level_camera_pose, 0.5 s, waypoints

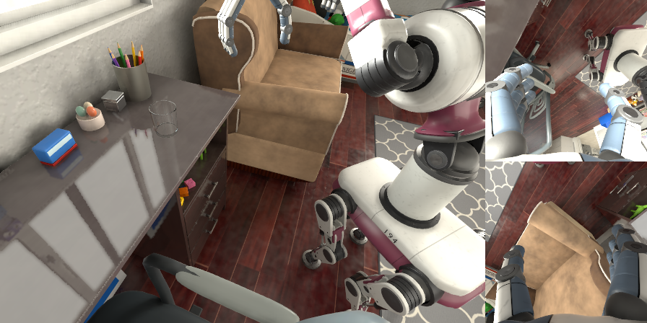R 348 202 943, 0 100 0, -90 0 -43, 126, tips 0 -75 145, 23 74 147, 0 74 147, -23 74 147. L 41 194 545, 14 98 -11, 95 -10 30, 100, tips 0 62 145, 23 -57 147, 0 -57 147, -23 -57 147. Camera 905, 4 70 71, 100 -6 0
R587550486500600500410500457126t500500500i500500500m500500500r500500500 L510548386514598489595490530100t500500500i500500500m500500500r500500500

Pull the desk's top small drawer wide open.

R587551486500600500410500457126 L510570364523590463597479510067t500486499i500522500m500522500r500522500
